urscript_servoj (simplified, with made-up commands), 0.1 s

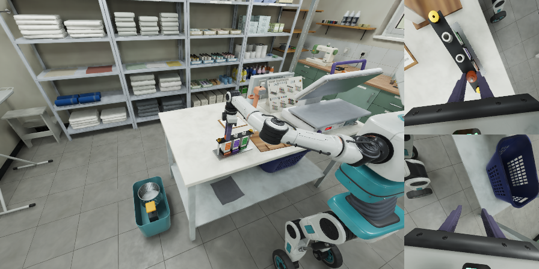R joints -43 18 23 130 -145 71 -72, 258 -360 728, 36 7 -93, 86 -40 30, 60. L joints 108 67 -109 65 -83 91 -104, 482 557 990, 0 0 -100, -98 19 0, 31. Torso joints 377. Base. Camera -244 915 1610, 76 -21 -61, -25 -97 3
right: servoj([-0.7484, 0.3227, 0.3966, 2.2679, -2.5357, 1.2399, -1.2604])
right: rq_move(136)
left: servoj([1.8933, 1.1668, -1.9046, 1.1268, -1.4446, 1.5917, -1.8194])
left: rq_move(194)
set_torso([0.377])
set_base([0.000, 0.000, 0.0000])

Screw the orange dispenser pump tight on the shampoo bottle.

right: servoj([-0.7494, 0.3237, 0.3992, 2.2735, -2.5340, 1.2443, -1.2580])
left: servoj([1.9313, 1.1617, -1.9597, 1.1261, -1.4211, 1.5799, -2.2498])
left: rq_move(198)
set_torso([0.375])
set_base([0.000, 0.000, 0.0003])
